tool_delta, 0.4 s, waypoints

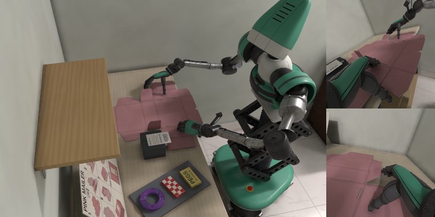R -46 1255 1539, -24 82 -52, -96 -27 2, 96, tips 17 -13 123, 21 105 124, 4 106 125, -13 107 122, -28 104 102. L 150 1277 1228, -9 90 42, 85 29 -44, 96, tips 15 12 123, 22 -106 124, 4 -106 125, -13 -107 122, -28 -104 102. Base. Camera 1285, 0 67 74, 100 0 0

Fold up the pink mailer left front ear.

R498498507499499497500t489503500i500494502m500501500r500500500l500500500 L507496505501518477500t500499500m500501500 B500500500
